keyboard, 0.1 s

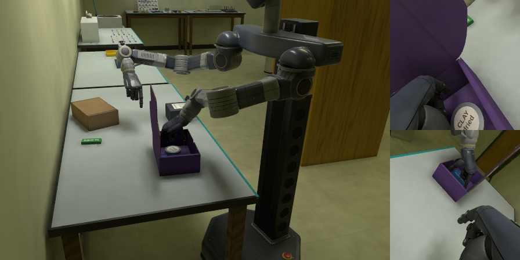R -267 541 1511, 0 100 0, 47 0 -88, 72, tips 15 -12 123, 15 105 123, 6 44 74, -10 40 66, -21 39 59. L -84 634 1251, 0 100 0, 98 0 22, 71, tips 15 12 123, 15 -105 124, 7 -43 74, -10 -41 66, -21 -40 59. Base. Camera 677, 1 41 91, 100 -2 0

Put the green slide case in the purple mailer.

R> x1 L> r20 s1
